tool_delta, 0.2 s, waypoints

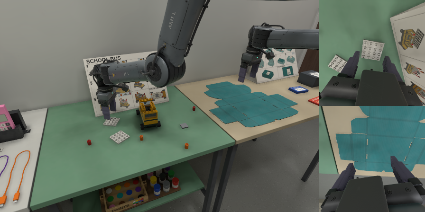R 445 366 894, 0 100 0, 80 0 60, 94. L -238 494 762, 0 100 0, 17 0 98, 63. Base. Camera 1332, 0 51 86, 100 0 0

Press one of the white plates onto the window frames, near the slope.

R501499500 L500500530500500502500
